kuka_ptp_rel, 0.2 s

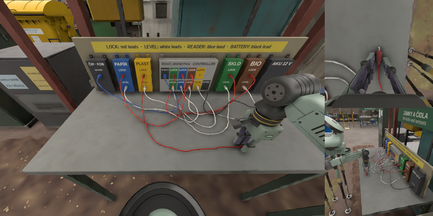R joints 116 104 -68 122 109 -102 103, 455 -310 26, 0 -8 -100, -100 5 0, 21. Torso joints 522. Base. Head 0 42. Camera 240 0 408, 74 0 -67, 0 -100 0

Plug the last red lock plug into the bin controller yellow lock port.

PTP_REL {A1 -0.10, A2 -0.52, A3 -0.67, A4 0.39, A5 -0.39, A6 0.27, A7 0.24}
